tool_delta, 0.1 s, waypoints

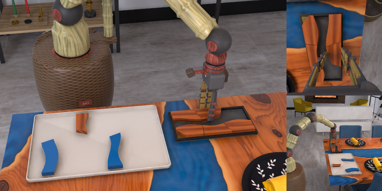R 237 856 1014, 0 100 0, -14 0 99, 52. Base. Camera 1678, 0 62 79, 100 -1 0

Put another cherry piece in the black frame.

R500500500500500500510 B500501500
